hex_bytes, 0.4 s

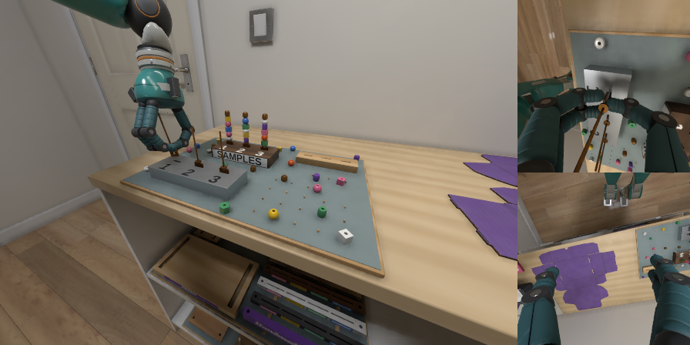R 292 -196 35, 0 100 0, -83 0 56, 126, tips 0 -75 146, 12 74 147, -12 74 147. L -179 134 330, 5 96 -26, 41 22 88, 1, tips 0 11 129, 12 -7 130, -12 -6 130. Base. Head 34 29. Camera 191, 0 48 88, 100 0 0

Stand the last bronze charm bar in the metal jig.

8008008008008008000008008008008008008008008008007FD80B81E818861898FFF800800800800800800800800800800800800800800
